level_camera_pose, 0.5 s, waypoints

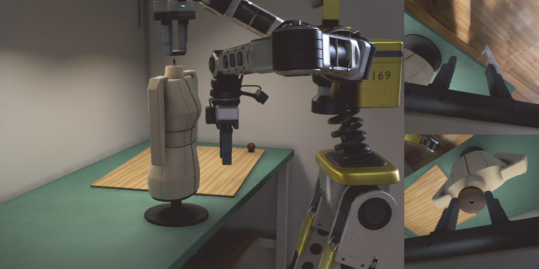R -67 89 1476, 1 100 1, -57 1 -82, 46. L 52 318 1289, 0 100 0, 5 0 -100, 52. Base. Camera 524, 0 20 98, 100 0 0
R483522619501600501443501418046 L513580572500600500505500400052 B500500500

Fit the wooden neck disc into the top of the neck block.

R482523617500600500443500418036
